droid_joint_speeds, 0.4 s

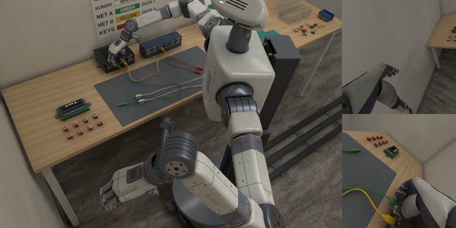R joints 51 77 -73 80 -62 37 128, 532 -485 64, 4 3 -100, 84 54 5, 22, tips 15 28 124, 24 65 125, 6 65 125, -10 41 64, -22 40 57. L joints -4 81 50 112 87 -101 16, 397 483 429, 0 0 -100, -100 0 0, 96, tips 15 12 123, 21 -106 124, 4 -106 125, -13 -107 122, -28 -104 102. Torso joints 712. Base. Camera 344 806 1097, -7 -66 -75, -100 5 4

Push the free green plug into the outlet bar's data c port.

[0.10, 0.02, -0.04, 0.40, -0.31, 0.19, 0.12, 0.87, 0.000, 0.012, -0.001, 0.000, -0.010, 0.000, 0.000, -0.012, 0.000, 0.000, -0.002, 0.006, 0.002, -0.003, 0.005, 0.00, 0.00, 0.00, 0.00, 0.00, 0.00, 0.00, 0.00, 0.000, 0.000, 0.000, 0.000, 0.000, 0.000, 0.000, 0.000, 0.000, 0.000, 0.000, 0.000, 0.000, 0.000, 0.000, 0.000, 0.000, 0.000, 0.000]
